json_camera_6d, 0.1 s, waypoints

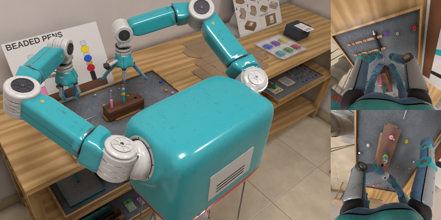R -164 -121 1286, -5 76 65, -13 -65 75, 12, tips 0 -13 111, 87 0 115, 0 12 111, -87 0 116. L -367 -53 1239, -4 76 65, -92 -28 27, 24, tips 0 19 123, 18 0 123, 0 -18 123, -18 0 123. Base. Camera 930, 6 -76 -65
{"right": {"position": [-0.164, -0.121, 1.286], "rotation": [-0.990, 0.048, -0.129, -0.129, -0.651, 0.748], "gripper": 0.012, "thumb": [0.000, -0.013, 0.111], "index": [0.087, 0.000, 0.115], "middle": [0.000, 0.012, 0.111], "ring": [-0.087, 0.000, 0.116]}, "left": {"position": [-0.367, -0.053, 1.239], "rotation": [-0.384, 0.588, -0.712, -0.922, -0.279, 0.267], "gripper": 0.024, "thumb": [0.000, 0.019, 0.123], "index": [0.018, 0.000, 0.123], "middle": [0.000, -0.018, 0.123], "ring": [-0.018, 0.000, 0.123]}, "base": [0.000, 0.000, 0.000]}

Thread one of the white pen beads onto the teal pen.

{"right": {"position": [-0.168, -0.113, 1.285], "rotation": [-0.991, 0.044, -0.126, -0.124, -0.650, 0.750], "gripper": 0.000, "thumb": [0.000, -0.011, 0.110], "index": [0.087, 0.000, 0.116], "middle": [0.000, 0.010, 0.109], "ring": [-0.091, 0.000, 0.112]}, "left": {"position": [-0.368, -0.053, 1.239], "rotation": [-0.372, 0.588, -0.719, -0.927, -0.273, 0.257], "gripper": 0.023, "thumb": [0.000, 0.019, 0.123], "index": [0.019, 0.000, 0.123], "middle": [0.000, -0.019, 0.123], "ring": [-0.019, 0.000, 0.123]}, "base": [0.000, 0.000, 0.000]}
